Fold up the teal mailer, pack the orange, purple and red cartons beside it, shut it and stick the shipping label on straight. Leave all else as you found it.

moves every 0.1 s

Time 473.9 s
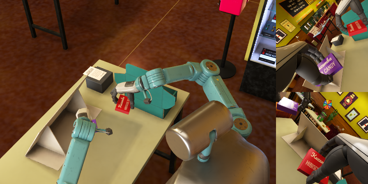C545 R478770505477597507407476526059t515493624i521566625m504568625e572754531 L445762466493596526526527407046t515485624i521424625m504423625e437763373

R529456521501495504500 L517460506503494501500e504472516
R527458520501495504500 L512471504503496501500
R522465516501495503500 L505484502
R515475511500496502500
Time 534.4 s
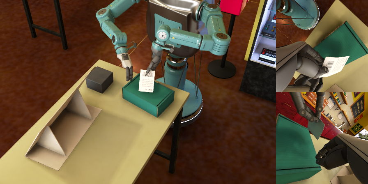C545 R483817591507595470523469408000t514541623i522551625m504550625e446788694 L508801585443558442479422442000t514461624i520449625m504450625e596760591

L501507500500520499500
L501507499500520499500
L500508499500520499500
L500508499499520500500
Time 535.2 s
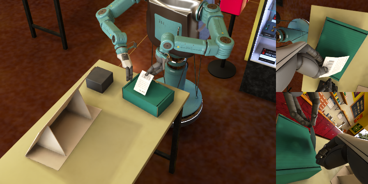C545 R483817591507595470523469408000t515542623i522551625m504550625e446788694 L508806586423559475453422459000t514461624i520449625m504450625e601765591

L500501500
hold
L500500500
L500501500
L502504500e502498500
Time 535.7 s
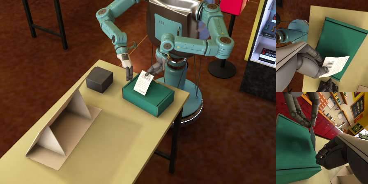C545 R483817591507595470523469408000t515542623i522551625m504550625e446788694 L508807586423559476453422459000t514461624i520449625m504450625e601766591

L503508500
R501499498 L503509501
R503499497 L503509502
R506500495 L504510504
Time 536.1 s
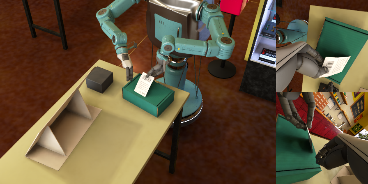C545 R484817590507595470523469408000t515542623i522551625m504550625e447788693 L509810586423559476453422459000t514461624i520449625m504450625e603766591

R507500494 L505512506
R509500493 L505514507
R511501492 L505515507t500495499
R514502489 L504516505
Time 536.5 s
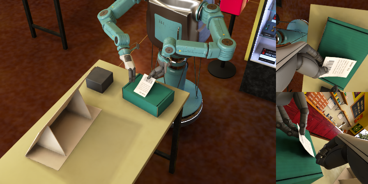C545 R487817587507595470523469408000t515542623i522551625m504550625e450788690 L511816589423559476453422460000t515461624i520449625m504450625e605769591

R517504486 L503516504
R521507483 L502514502
R523511482 L501510501
R520513485 L501506501
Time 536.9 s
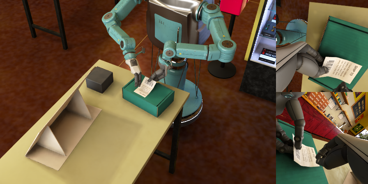C545 R496820581507595471523470407000t515542623i522551625m504550625e458789683 L512821590423559476453422459000t515461624i520449625m504450625e606772591

R513513490
R506511495
R502509498
R500508499
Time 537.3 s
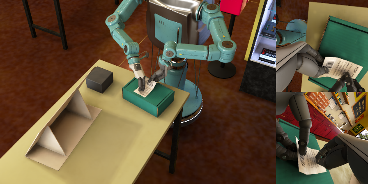C545 R499824578507595470523469408000t514542623i522551625m504550625e462790681 L512822590423559476453422459000t515461624i520449625m504450625e606772591

R500510500t502512495i499491496m501496498
R500510499t503523489i498483492m501492496
Rt504527486i497480490m501490495
Ri498480490 Lt501494497m500503498
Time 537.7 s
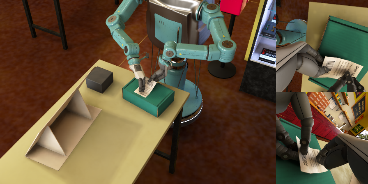C545 R500825577507595470523469408000t513546622i520551625m504549624e462791681 L512822590423559476453422459000t515461624i520449625m504449625e606772591

hold
Lt501495499m500503499
Rt506525488i498479490 L500499500t500498500i500501500m500501500
L500498500t500500501i500499500m500499500
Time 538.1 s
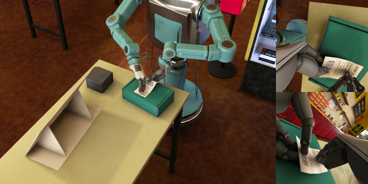C545 R500825577507595469523469408000t513547622i521550625m503548624e462791681 L512822590423559476453422459000t515461624i521449625m504449625e606772591

L500497500t500501500i500498500m500498500
Rt506525487 L500497500t500502500i500498500
Rt505519491i497484492m501494497 L500497500t500503500i500497500m500498500
Rt505518491i498485492 L501497500t500506500i500492500m500493500
